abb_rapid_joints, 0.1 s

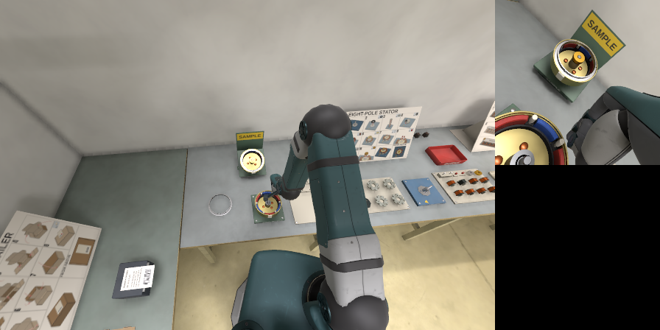R joints -21 55 123 -36 0, 483 177 900, 0 0 -100, 93 36 0, 0, tips 23 45 82, 17 50 125, 6 43 75. Torso joints 817. Base. Head 14 55. Camera 10 190 1758, 56 14 -82, 24 -97 0
MoveAbsJ [-20.9,55.5,123.4,-35.8,-0.1], vmax, fine, tool0;
g_MoveTo 0.0;
Set_thumb [23.1,45.2,81.7];
Set_index [16.9,49.7,125.0];
Set_middle [6.1,43.3,74.8];
Set_torso [817.3];
Set_base [0.0,0.0,0.0];
Set_head [14.0,55.0];

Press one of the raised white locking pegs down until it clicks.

MoveAbsJ [-21.0,57.0,122.6,-36.6,0.0], vmax, fine, tool0;
Set_thumb [21.0,44.0,80.7];
Set_index [16.8,47.9,124.1];
Set_middle [6.4,43.5,75.5];
